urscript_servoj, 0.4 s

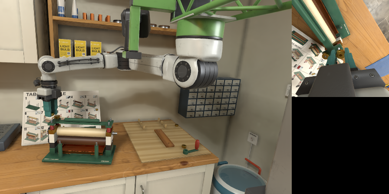R joints -22 93 -97 83 93 -83 -135, 677 517 1127, 0 0 -100, -86 50 0, 26. Torso joints 575. Base. Camera -210 300 1423, 94 -25 -23, -24 -97 6
servoj([-0.3886, 1.6174, -1.6997, 1.4423, 1.6305, -1.4499, -2.3600])
rq_move(185)
set_torso([0.575])
set_base([0.000, 0.000, 0.0000])

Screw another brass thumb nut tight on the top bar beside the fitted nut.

servoj([-0.4041, 1.5934, -1.7269, 1.3902, 1.6199, -1.4226, -2.6795])
rq_move(214)
set_torso([0.574])
set_base([0.000, 0.000, -0.0003])
